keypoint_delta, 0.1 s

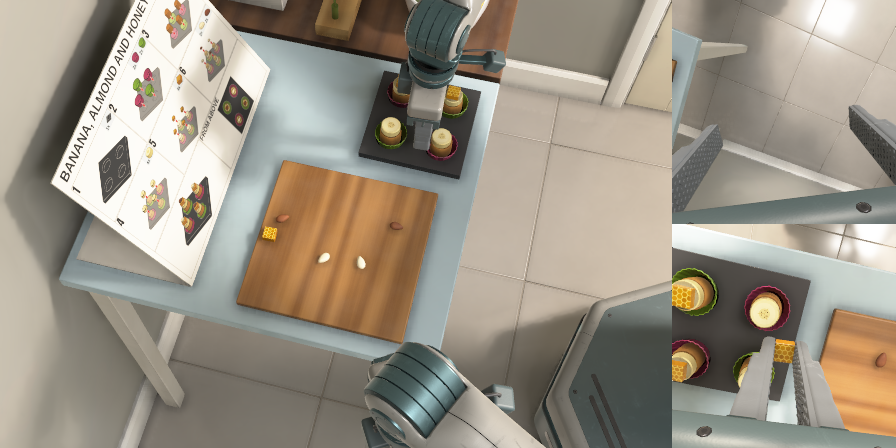R 112 1224 768, -1 100 -1, -20 -1 -98, 19. L 54 1047 228, 0 100 0, 27 0 -96, 128. Base. Camera 1307, -2 89 45, 100 2 0

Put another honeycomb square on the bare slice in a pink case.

R529503517505500496502501506 L500500500500500500500500500 B500500500
